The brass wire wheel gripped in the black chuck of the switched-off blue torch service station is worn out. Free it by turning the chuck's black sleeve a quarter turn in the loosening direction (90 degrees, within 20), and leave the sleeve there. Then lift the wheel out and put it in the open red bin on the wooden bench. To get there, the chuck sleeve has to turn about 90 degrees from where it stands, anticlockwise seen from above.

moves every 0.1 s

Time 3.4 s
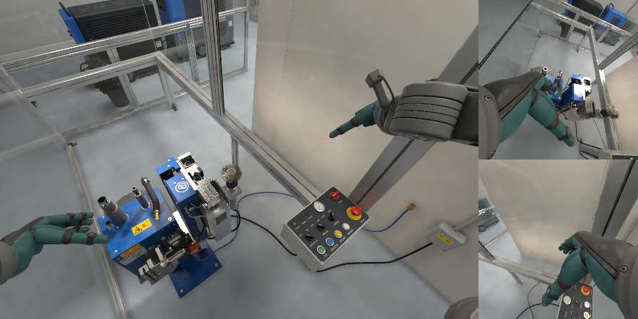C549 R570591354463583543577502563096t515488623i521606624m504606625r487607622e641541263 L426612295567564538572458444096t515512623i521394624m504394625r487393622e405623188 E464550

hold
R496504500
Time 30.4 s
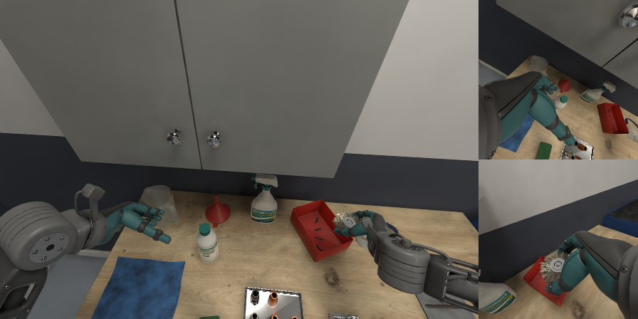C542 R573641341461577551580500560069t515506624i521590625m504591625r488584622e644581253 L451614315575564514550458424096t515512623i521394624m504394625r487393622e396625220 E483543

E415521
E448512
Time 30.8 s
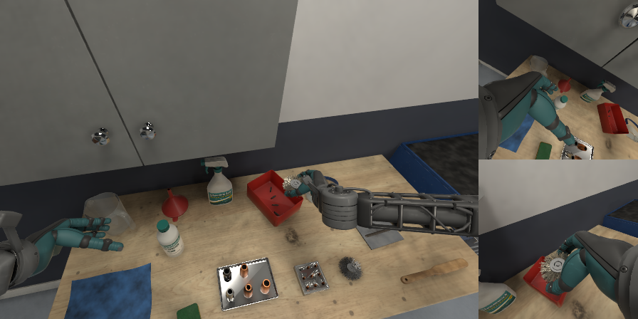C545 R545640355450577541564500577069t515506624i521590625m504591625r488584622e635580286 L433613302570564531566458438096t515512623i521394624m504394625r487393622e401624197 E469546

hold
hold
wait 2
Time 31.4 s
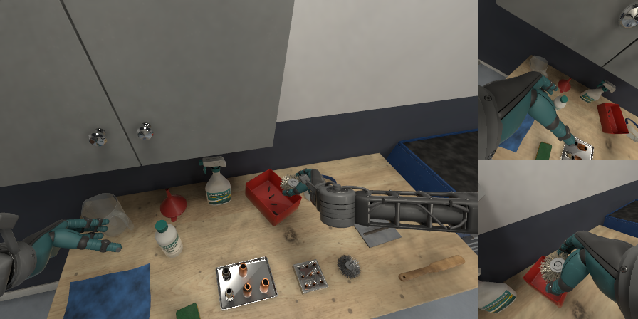C545 R544641357450577539561499580069t515506624i521590625m504591625r488584622e635580287 L432613301570564531566458438096t515512623i521394624m504394625r487393622e401624196 E469546

R493520519498484494500
R492521520498483494500
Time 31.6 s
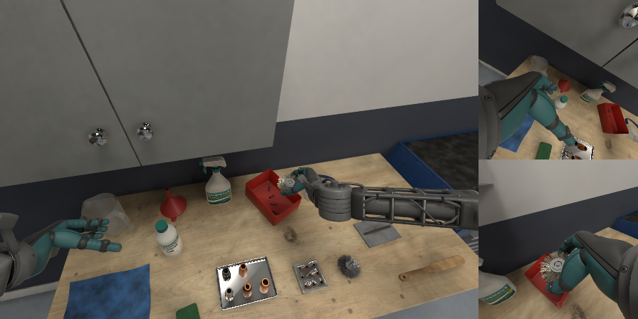C545 R543646360449580532551498586069t515506624i521590625m504591625r488584622e634580288 L432613301570564531566458438096t515512623i521394624m504394625r487393622e401624196 E469546

R492522521499483494500
R491522521499482493500
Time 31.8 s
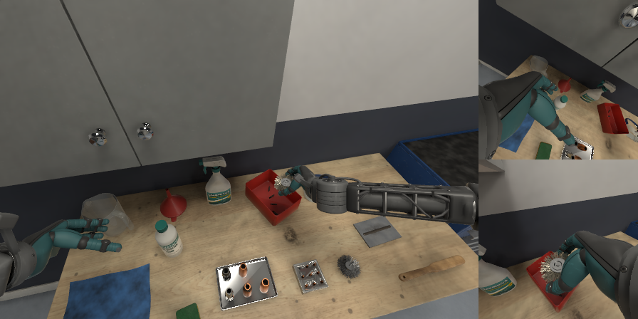C545 R541651364449583524539497592069t515506624i521590625m504591625r488584622e632581291 L433613301570564531566458438096t515512623i521394624m504394625r487393622e401624196 E469546

R492522520499482493500
R491521520499483494500
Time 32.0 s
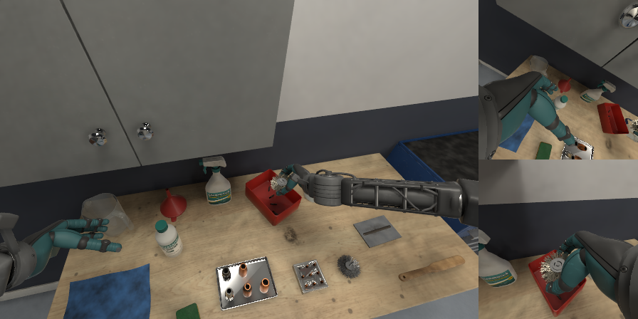C545 R539656369451586517526496596069t515506624i521590625m504591625r488584622e629582293 L432613301570564531566458438096t515512623i521394624m504394625r487393622e401624196 E469546

R491522520498483494500
R491522521498482493500
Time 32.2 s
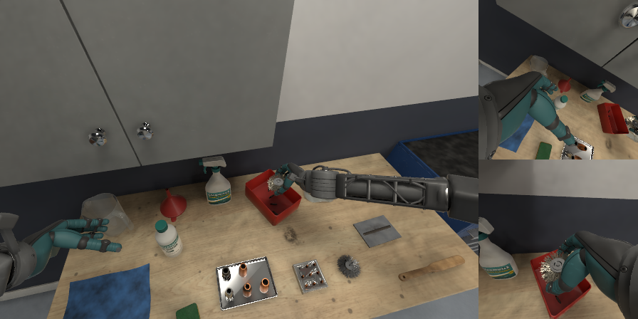C545 R537661372454588509514497599069t515506624i521590625m504591625r488584622e626583297 L433613301570564531566458438096t515512623i521394624m504394625r487393622e401624196 E469546

R491522521499482493500
R491522520499483494500e475499520
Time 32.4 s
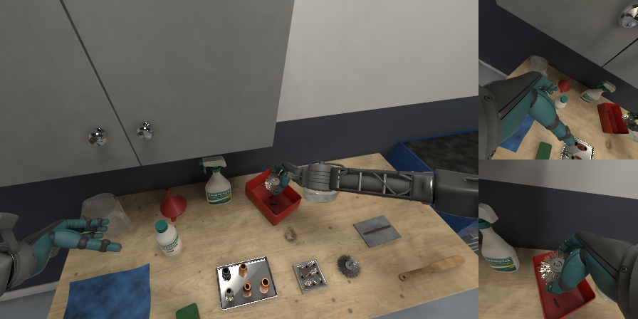C545 R536666377458591502500498600069t515506624i521590625m504591625r488584622e621584300 L433613301570564531566458438096t515512623i521394624m504394625r487393622e401624196 E469546

R492521518499484494500
R493516517499486495500
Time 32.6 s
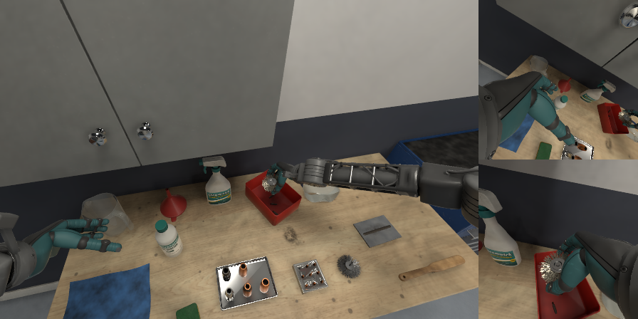C545 R534670381462592496488499599069t515506624i521590625m504591625r488584622e615583305 L432613301570564531566458438096t515512623i521394624m504394625r487393622e401624196 E469546

R496510510499492497500
hold
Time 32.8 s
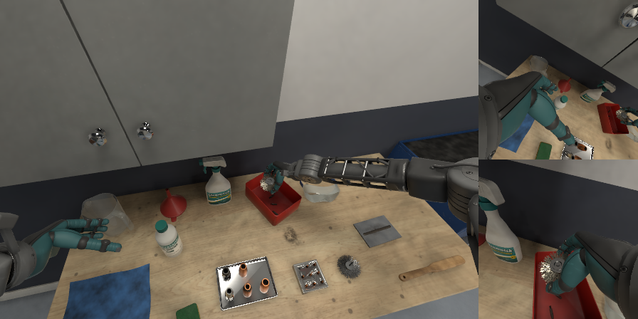C545 R533673383464593493481500598069t515506624i521590625m504591625r488584622e611583307 L432613301570564531566458438096t515512623i521394624m504394625r487393622e401624196 E469546

hold
hold
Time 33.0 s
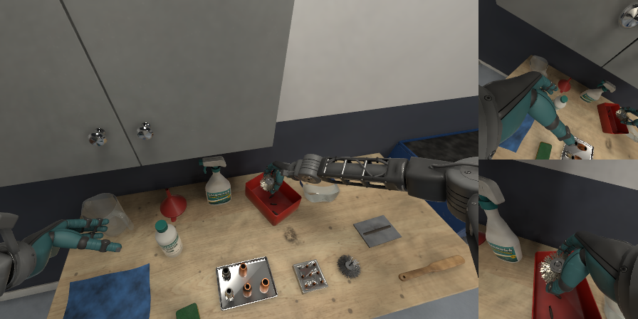C545 R533673383465593493481500598069t515506624i521590625m504591625r488584622e611583307 L433613301570564531566458438096t515512623i521394624m504394625r487393622e401624196 E469546

R499510503502500495500
R498521506503500490500
